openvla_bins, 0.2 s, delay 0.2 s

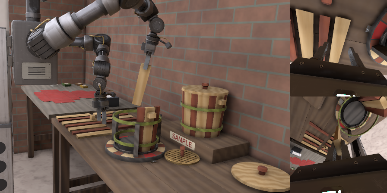R 4 -149 1396, -24 92 31, -10 30 -95, 16. L -240 131 1552, 1 97 22, 51 19 -84, 63. Base. Camera 1311, 6 -98 -20

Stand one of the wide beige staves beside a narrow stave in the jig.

140 131 112 133 75 108 1 128 129 128 128 128 128 145 128 128 128
